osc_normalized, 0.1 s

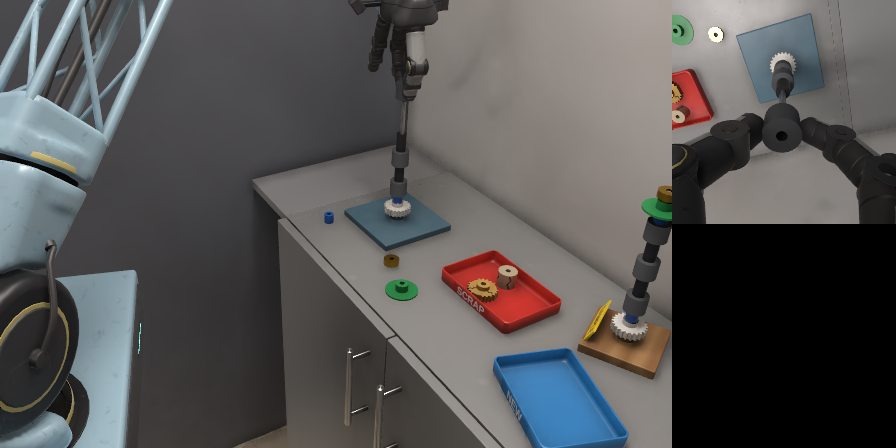R 621 605 1088, 0 0 -100, -1 100 0, 25, tips 0 -27 176, 30 103 174, 0 21 178, -30 96 176. Camera 276 -498 1514, 17 83 -53, 98 -20 1

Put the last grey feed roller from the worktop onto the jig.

[-0.002, 0.000, -0.030, 0.000, 0.000, 0.000, 0.87, 0.000, 0.000, 0.000, 0.000, 0.000, 0.000, 0.000, 0.000, 0.000, 0.000, 0.000, 0.000]
